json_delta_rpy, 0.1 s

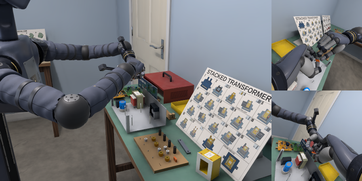R 539 73 1044, 9 64 -76, 32 71 63, 7, tips 15 31 124, 16 62 125, 6 44 75, -9 40 66, -21 39 60. L 541 81 1022, -33 -69 -64, -90 43 0, 6, tips 18 -31 107, 18 -61 108, 6 -45 65, -10 -42 58, -22 -41 52. Base. Camera 477 -1007 1397, 7 93 -37, 100 -8 -2

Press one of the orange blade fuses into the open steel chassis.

{"right": {"position": {"x": 0.6, "y": 0.8, "z": -1.8}}, "left": {"grip": 0.00}}
